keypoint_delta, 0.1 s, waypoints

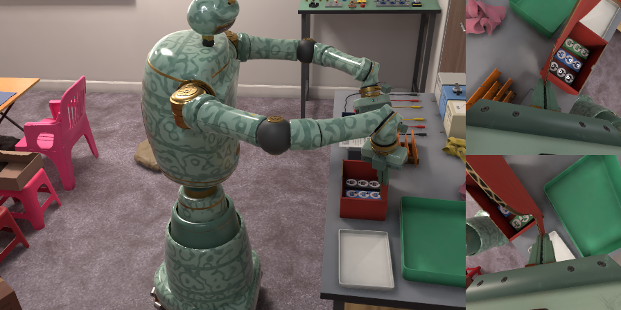R 371 855 1185, 12 98 15, 83 -1 -56, 2. L 424 872 1476, 12 84 -54, -98 1 -21, 2. Base. Camera 1030, -3 53 85, 100 6 0

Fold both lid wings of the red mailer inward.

R483502516518500489502500487 L462500487542500512530500520 B500500500
